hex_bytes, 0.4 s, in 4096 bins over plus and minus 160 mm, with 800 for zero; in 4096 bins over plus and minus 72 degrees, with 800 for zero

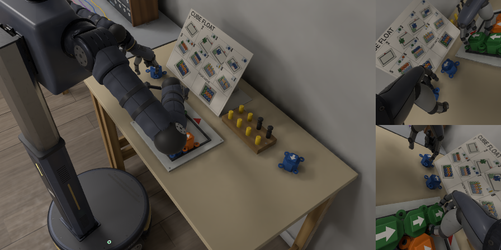R -54 1029 1055, 0 100 0, 18 0 98, 33, tips 15 14 124, 15 79 125, 6 45 64, -10 42 57, -22 41 51. L -180 998 1239, 0 100 0, -100 0 -10, 41, tips 15 -8 124, 15 -85 126, 6 -43 74, -10 -40 66, -22 -39 59. Camera 1089, 0 74 68, 100 0 0

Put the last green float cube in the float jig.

80381385B800800800D0080C7EC8037FC81C80580080080080080080080080080080080080080080080091B800800800800800800800800800800800800800800800
